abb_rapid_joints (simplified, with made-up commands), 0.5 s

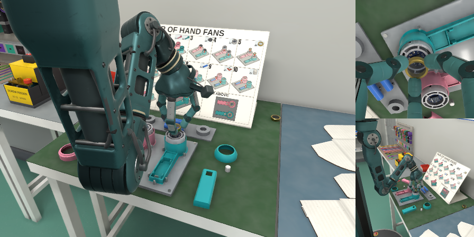R joints -38 0 135 -38 -110 -137, 339 119 88, 0 0 -100, -89 45 0, 25, tips 0 -18 152, 19 11 152, -19 11 152. Torso joints 646. Base. Camera -22 -266 422, 59 62 -51, 72 -69 0
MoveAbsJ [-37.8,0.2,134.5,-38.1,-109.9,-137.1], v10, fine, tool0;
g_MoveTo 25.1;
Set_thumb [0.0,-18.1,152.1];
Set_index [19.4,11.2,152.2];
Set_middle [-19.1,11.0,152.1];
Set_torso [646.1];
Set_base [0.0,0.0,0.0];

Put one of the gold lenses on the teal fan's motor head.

MoveAbsJ [-37.7,-1.2,132.9,-37.4,-107.4,-135.1], v30, fine, tool0;
g_MoveTo 10.2;
Set_thumb [0.0,-9.3,148.2];
Set_index [5.4,6.2,146.2];
Set_middle [-9.1,7.0,148.1];
Set_base [0.1,0.0,0.0];
